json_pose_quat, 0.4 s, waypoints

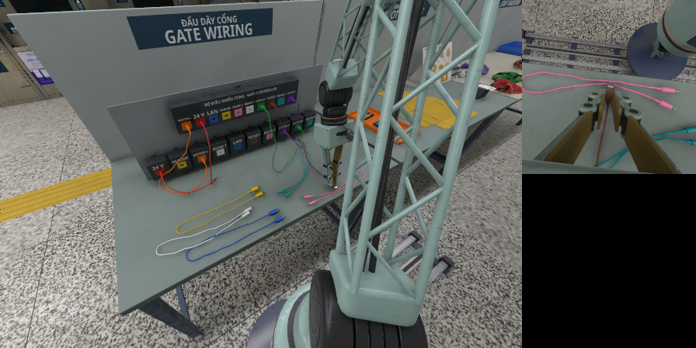R 409 -363 40, -29 0 -96, 0 100 0, 14. Base. Head -29 44. Camera 52 170 630, 62 -35 -70, -48 -88 0
{"arm": {"position": [0.409, -0.363, 0.040], "rotation": [0.148, -0.001, -0.989, 0.002], "gripper": 0.014}, "base": [0.000, 0.000, 0.000], "head": [-0.505, 0.776]}

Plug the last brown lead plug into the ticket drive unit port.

{"arm": {"position": [0.429, -0.348, 0.118], "rotation": [0.144, 0.213, -0.966, 0.034], "gripper": 0.000}}
